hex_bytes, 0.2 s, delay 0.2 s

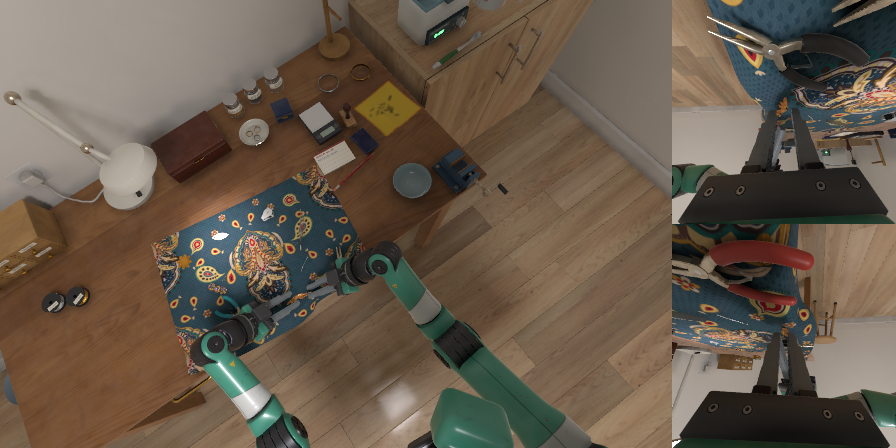R -149 915 122, -74 64 -18, 24 0 -97, 10. L -206 923 100, 53 71 47, -67 0 74, 21. Base. Camera 1697, -9 95 31, 100 10 0

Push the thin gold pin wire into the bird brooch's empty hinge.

800800800800800800DFF80D802804800800800BBB800800800
